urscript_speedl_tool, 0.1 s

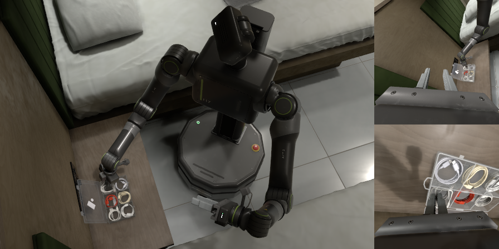R -379 1801 584, -21 96 -20, 58 -4 -81, 5. L 44 1210 335, -88 25 42, 42 82 39, 33. Camera 1843, 1 89 45, 100 -1 0

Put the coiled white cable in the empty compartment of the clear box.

speedl(in_tool([0.000, 0.000, 0.000, 0.00, 0.00, 0.00]), a=5) # right
rq_move(239) # right
speedl(in_tool([0.000, 0.000, 0.000, 0.00, 0.00, 0.00]), a=5) # left
rq_move(180) # left
